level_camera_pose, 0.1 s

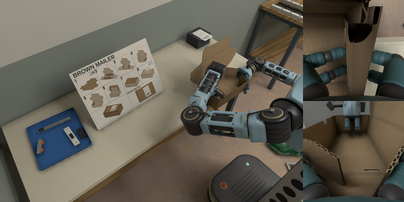R 433 893 910, -81 8 -59, -59 0 81, 112, tips 19 -92 115, 19 87 119, -19 92 115, -19 -89 118. L 265 922 781, -11 99 -8, -78 -14 -61, 7, tips 19 5 107, 19 -19 106, -19 -19 107, -19 5 106. Base. Camera 1720, -1 75 66, 100 2 0
R608723477419508441441500581112t500500500i500500500m500500500r500500500 L566731445489599492422486439007t500500500i500500500m500500500r500500500 B500500500

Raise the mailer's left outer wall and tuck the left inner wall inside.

R608724477420507441441500581112t500502501i500493504m500499501r500501501 L567733446487599490422484440008t500502500i500499500m500498500r500502500
